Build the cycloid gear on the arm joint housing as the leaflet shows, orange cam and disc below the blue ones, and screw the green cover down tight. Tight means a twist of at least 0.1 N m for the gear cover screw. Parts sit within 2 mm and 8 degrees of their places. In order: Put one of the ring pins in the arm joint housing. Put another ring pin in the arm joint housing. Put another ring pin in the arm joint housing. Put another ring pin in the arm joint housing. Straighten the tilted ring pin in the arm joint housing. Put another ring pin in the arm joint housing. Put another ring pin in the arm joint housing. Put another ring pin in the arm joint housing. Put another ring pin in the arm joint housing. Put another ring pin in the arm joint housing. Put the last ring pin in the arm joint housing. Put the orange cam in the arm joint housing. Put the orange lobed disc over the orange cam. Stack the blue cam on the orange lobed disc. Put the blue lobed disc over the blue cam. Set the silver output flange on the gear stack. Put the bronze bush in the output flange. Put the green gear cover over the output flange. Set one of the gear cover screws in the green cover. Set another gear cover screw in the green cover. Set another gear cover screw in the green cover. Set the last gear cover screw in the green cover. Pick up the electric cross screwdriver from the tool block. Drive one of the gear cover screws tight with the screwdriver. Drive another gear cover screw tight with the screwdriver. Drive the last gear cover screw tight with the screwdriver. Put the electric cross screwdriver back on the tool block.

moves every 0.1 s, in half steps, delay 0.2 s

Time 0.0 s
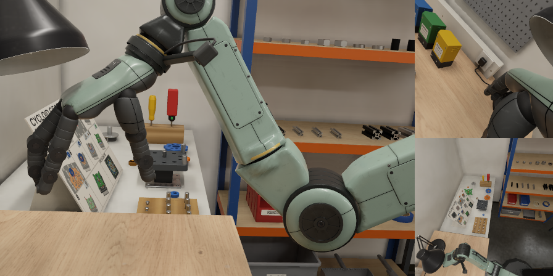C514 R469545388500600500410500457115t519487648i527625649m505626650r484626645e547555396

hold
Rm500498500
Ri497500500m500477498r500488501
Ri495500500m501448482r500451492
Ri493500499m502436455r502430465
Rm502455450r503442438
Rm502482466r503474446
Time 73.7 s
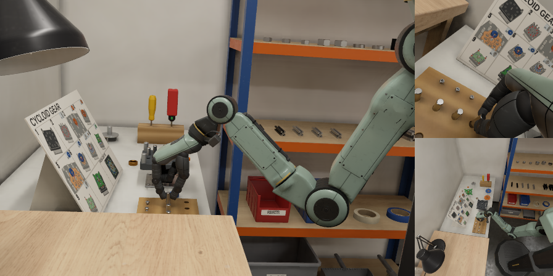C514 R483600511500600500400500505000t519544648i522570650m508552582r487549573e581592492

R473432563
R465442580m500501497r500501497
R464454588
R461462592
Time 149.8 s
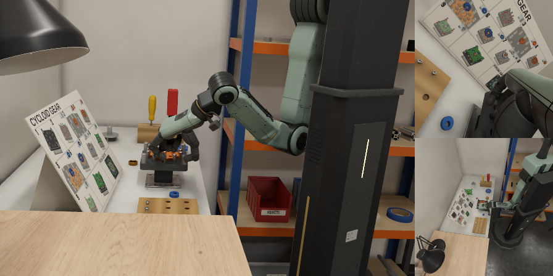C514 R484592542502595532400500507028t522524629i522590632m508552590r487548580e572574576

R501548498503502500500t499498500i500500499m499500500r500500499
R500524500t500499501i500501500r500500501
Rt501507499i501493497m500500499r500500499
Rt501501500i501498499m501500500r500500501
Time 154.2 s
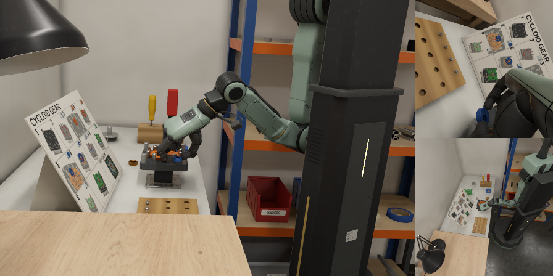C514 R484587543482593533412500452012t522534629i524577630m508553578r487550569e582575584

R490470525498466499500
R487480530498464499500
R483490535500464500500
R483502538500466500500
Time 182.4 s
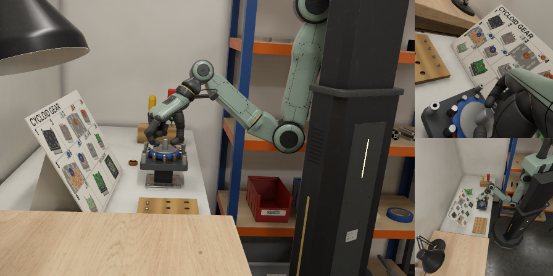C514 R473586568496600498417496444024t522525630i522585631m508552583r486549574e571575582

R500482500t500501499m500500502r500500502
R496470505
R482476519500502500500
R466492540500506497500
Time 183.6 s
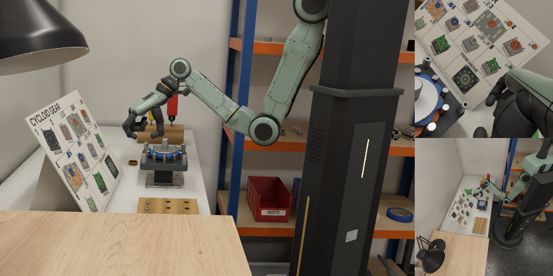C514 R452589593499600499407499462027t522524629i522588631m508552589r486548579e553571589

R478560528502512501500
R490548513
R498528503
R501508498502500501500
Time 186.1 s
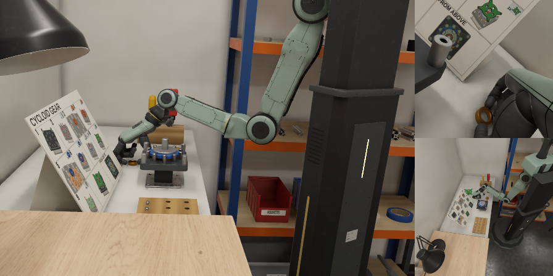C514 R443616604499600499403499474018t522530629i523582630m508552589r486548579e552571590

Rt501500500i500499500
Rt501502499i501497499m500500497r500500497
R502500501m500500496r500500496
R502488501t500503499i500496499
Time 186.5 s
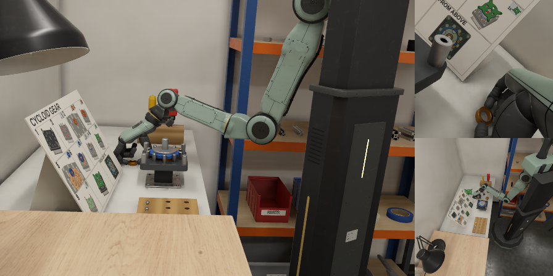C514 R443616604500600500403499474016t522531629i523579630m508552589r486548579e552571590

R500472500m500500496r500500497
R501452498m500500496r500500497
R505436494500502500500t500503499i501496499m500500496r500500497
R514420483m500500496r500501497
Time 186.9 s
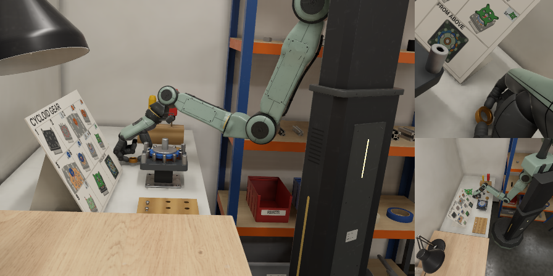C514 R443612604500600500403500474014t523532629i523579630m508552584r486548574e552571591

R523412470
R535416459m500501497r500501498
R546426447
R554436438r500501498
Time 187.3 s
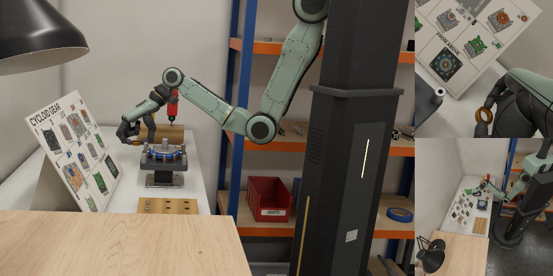C514 R447594600499600500403499475014t523533629i524579630m508552579r486549571e551571590

R556446432
R560454427
R562460427
R562472427
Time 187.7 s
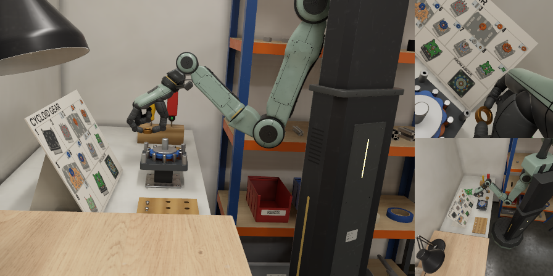C514 R459581585499600500403499475014t523533629i524579631m508553578r486550569e556572586

R556486432
R540506452
R523520474
R509516489
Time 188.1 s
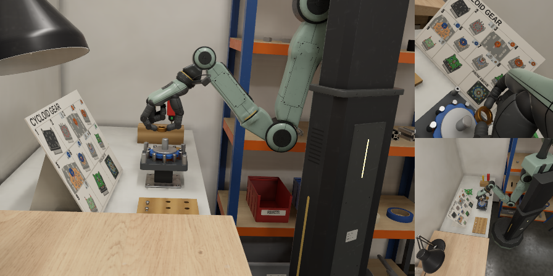C514 R472575570499600500403499475014t523533629i524579631m508553578r486551569e565574582

R502506497
hold
hold
R502502501500498503500
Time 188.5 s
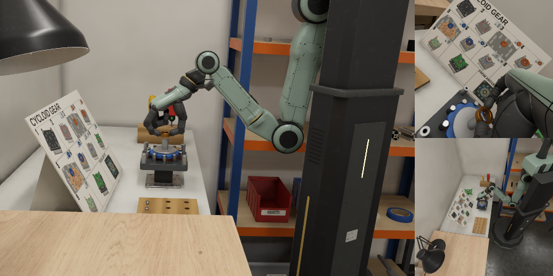C514 R474578568500600500403500475014t523533629i524579631m508553578r486551569e569574582

R503504502
R504508501500500503500
R500514500
R500518500
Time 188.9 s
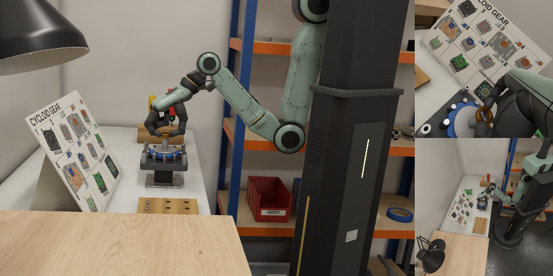C514 R474579568498600500403498474014t523533629i524579631m508553578r486551569e571575582

R500518500
R500518500
R500518500
R500518500
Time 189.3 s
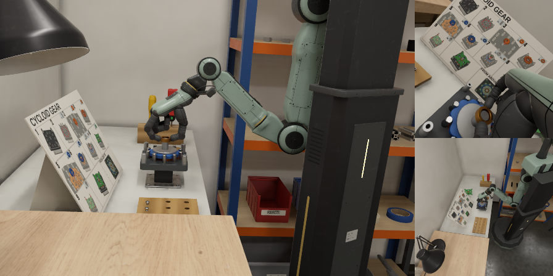C514 R474583568498600500403498474014t523533629i524579631m508553578r486551569e574575582

R500518500
R500518500
R500516500
R498510499
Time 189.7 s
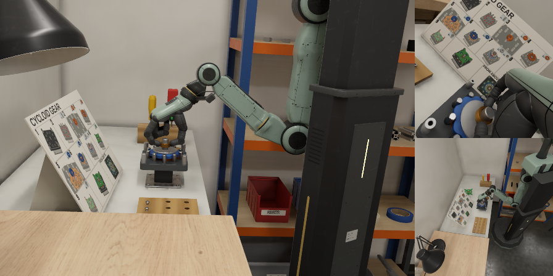C514 R474587568498600500403498474014t523533629i524579631m508553578r486551569e576575582

hold
hold
Rt499501500
Rt500501500i500499500
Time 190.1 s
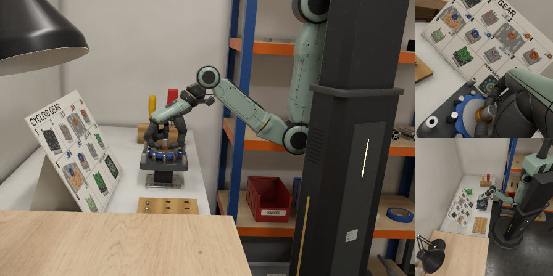C514 R474589568498600500403498474014t523533629i524579631m508553577r486551569e578575582

R500500500t500499500i500501500
hold
Ri500501500
Rt500499500i500501500
Rt500496500i499503500
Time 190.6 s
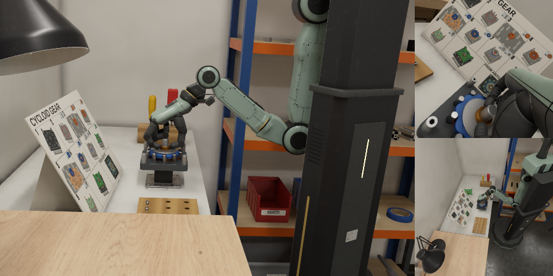C514 R474589568498600500403498474017t523531629i523580631m508553577r486551569e577575582

Rt500492501i499507499m500500503r500499503
Rt500493500m500501506r500499506
Rt499497500m500500508r500498507
R500500500t500500499m500501508r500499506
R501488498t500501499m500500507r500499505
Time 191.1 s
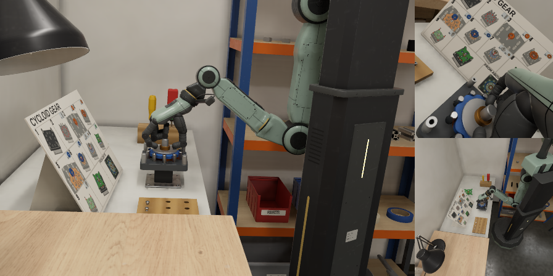C514 R474589568498600500403498474028t523524629i522587630m508554581r486549573e577575582

R501470498m500500508r500500503
R500450500m499499507
R500440500m500499501
R500448500m500499497
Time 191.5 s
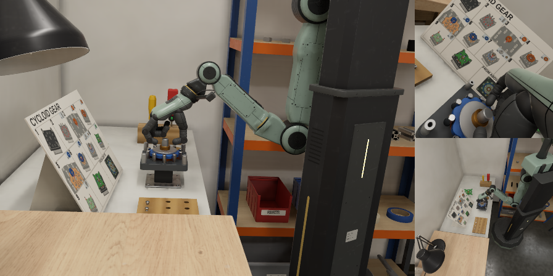C514 R474584568498600500403498474027t522524628i522588630m508553592r486548579e576575582

R500462500
R500480500
hold
hold
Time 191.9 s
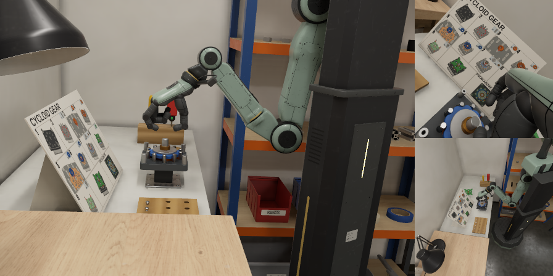C514 R474574568497600500403497474026t522524628i522588630m508552590r486548579e568574582

Ri500501501
Rt500498505i500504507m500500504
Rt500489515i501516517m499502524
Rt499476519i502528517m498526548
Rt501468513i507526511m500565552
Rt499475504i507518502m501561532
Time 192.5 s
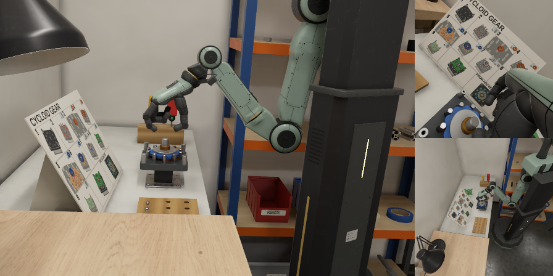C514 R474574568498600500403498474033t522521635i522595640m508551599r486548579e567574582

Rt498487499i506507499m502543509
Rt497496499i502503499m501519500
hold
R498500503
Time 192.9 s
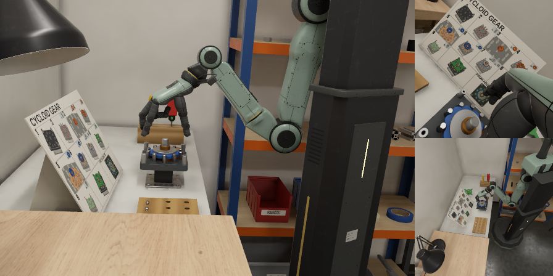C514 R474574568498600500403498474112t521488648i530622650m508617651r486548579e567574582

R489504514
R477510530
R463516550
R450522567
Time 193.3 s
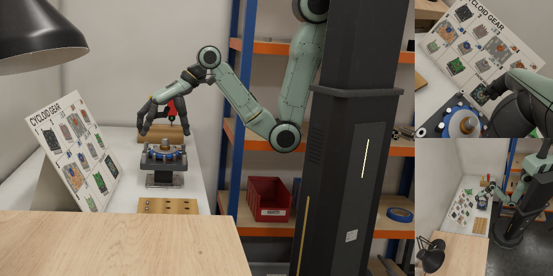C514 R473574569498600500403498475115t520487648i530623650m508626650r486548579e567574582

R440524573500498500500
R436524572
R433524569
R432526567500498500500
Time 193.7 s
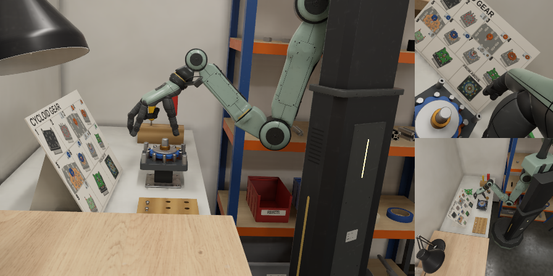C514 R462579583498600500404498474115t519487648i530623650m508626650r486548579e559573585

R429526564
R426526562502498501500
R425524560
R421524558502500501500
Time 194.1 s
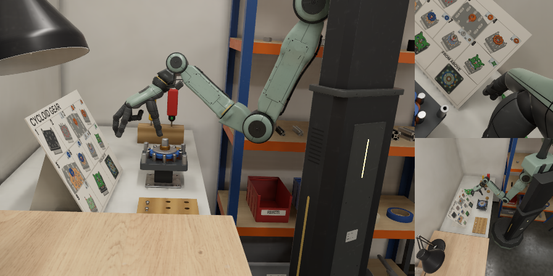C514 R447584598499600499404499472115t519487648i530623650m508626650r486548579e547569591

R418526553502500501500
R418526550502498501500
R420524544
R421522539
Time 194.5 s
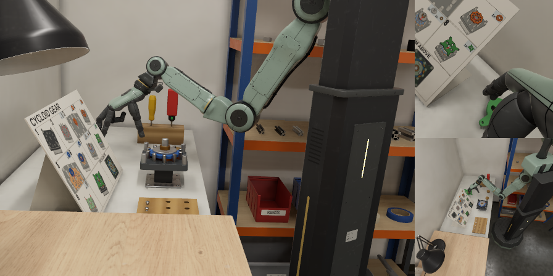C514 R430590611500600499404500471115t519487647i530623650m508626650r486548579e533563598

R426520533503500502500
R431518530503498502500
R436516526
R448512520
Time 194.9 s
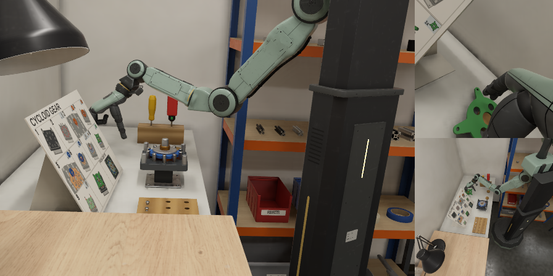C514 R412596620501600499405501470115t519487647i530623650m508626650r486548579e519552604

R466508511
R482504504
hold
hold
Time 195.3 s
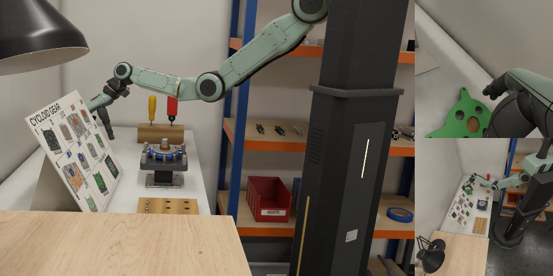C514 R401599625501600500405501469115t519487647i530623650m508626650r486548579e508542609

hold
hold
hold
hold
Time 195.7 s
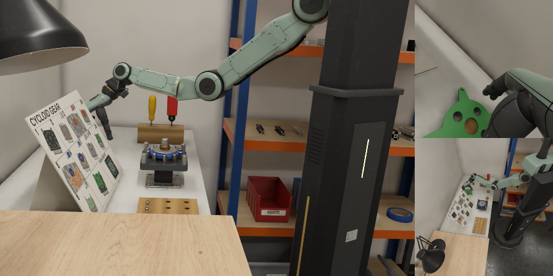C514 R400599625500600500405500469115t519487647i530623650m508626650r486548579e508542609

hold
Rt500495498i498507497m497508499
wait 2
Ri500506498
Ri500506498
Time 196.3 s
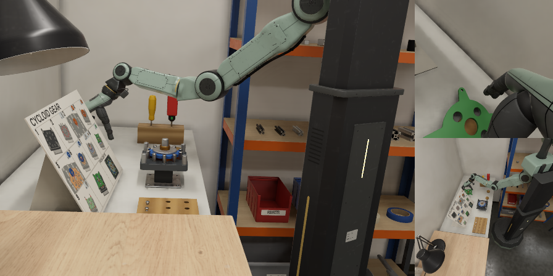C514 R400599625500600500405500470115t520483646i528625649m505633649r486548579e508542608

Ri500507497
Ri500505498
Ri500504498
hold
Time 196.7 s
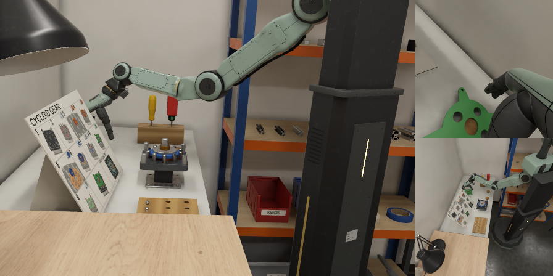C514 R400599625500600500405500469115t520482646i528630647m505634649r486548579e508542608

hold
R500520500
R500540500
R500544500
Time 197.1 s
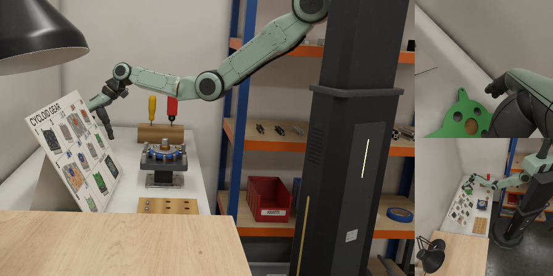C514 R400599625500600500405500470115t520482646i528630647m505634649r486548579e508542608

R499538502
R500532500
R502526501
R502514501
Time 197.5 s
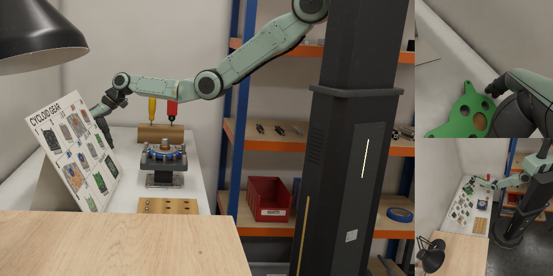C514 R400609625500600500405500469115t520482646i528630647m505634649r486548579e507541609

R500504500
hold
hold
R500502500498500499500t500512503i503494502m503490500
Rt500514503i503490503m503487501
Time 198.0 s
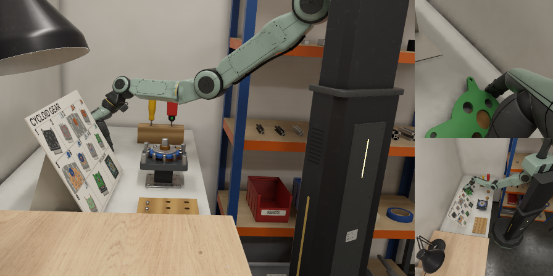C514 R400611625500600500405500470115t520482646i528630647m505634649r486548579e507541609

R502502501t500508503i502491502m503485501
Rt501509503i500499501m501499501
Rt502514503i499498500r500500498
Rt502516504r500500496
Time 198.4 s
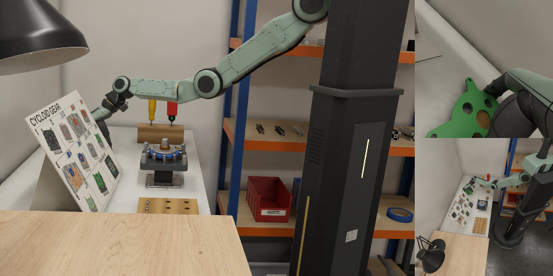C514 R400611625499600499405499470115t519485646i531624649m508622650r486548579e507540609

R500502500
R500492500m499500500r500500496
R500478500r500500497
R504462498t501511502m500497500r500500497
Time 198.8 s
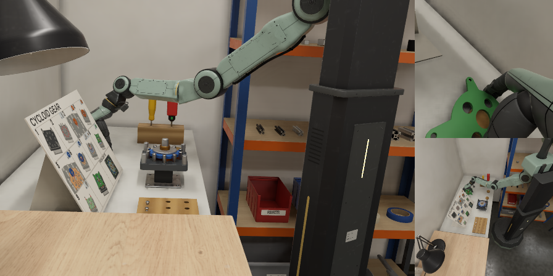C514 R400611626499600499405499470115t520487647i531626649m508624650r486548576e507540609

R508452496i500498501r500501497
R518448494500502500500t499507501m501495501
R530450491t499504500i501502499m500498500r500501498
R544454483501502498500t499497499i501502499m500500499r500499509
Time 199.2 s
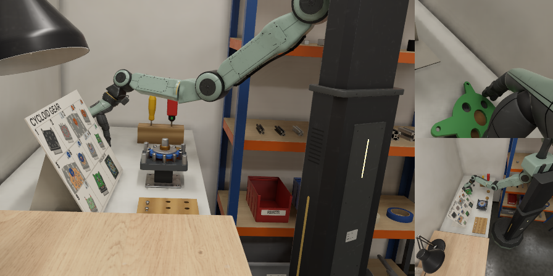C514 R401603625500600500405500470104t521498650i530619651m508623650r486549572e509543608

R554458479500504497500t500497499i500499499m500497499
R564464477498506499500i500501498m500496499
R572468473498506499500t500499500m500495500
R580472469500504497500
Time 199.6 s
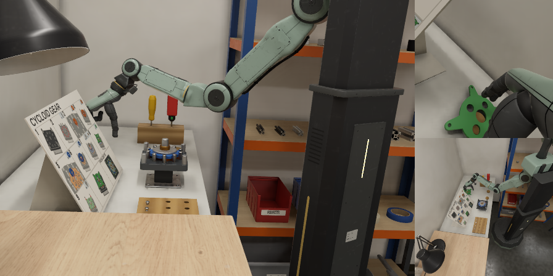C514 R410593622500600500404500472102t520498649i530616652m508621650r487548578e517551605

R586476466500506497500i500501500
R589476458500506497500i500498500
R588476450500506497500
R584476444500506497500
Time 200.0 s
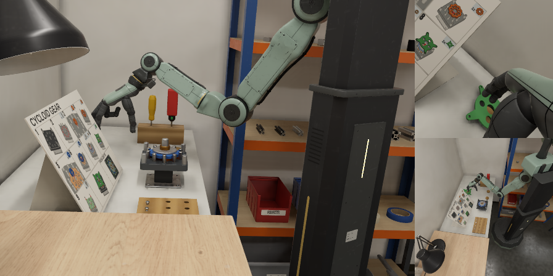C514 R428586615499600500403499477101t520497649i530618650m508616650r486548580e531562599

R580476441498506496500
R575476434498506496500
R570476428498506499500
R565476424498506499500
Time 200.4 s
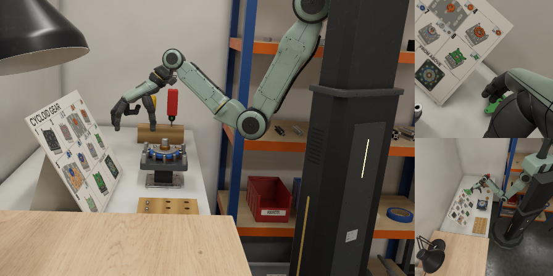C514 R446580603499600501402499482100t520497649i530616650m508616650r486548580e545569592

R560476420500506497500
R557478418500504497500
R554482418500504497500
R550492427498504499500
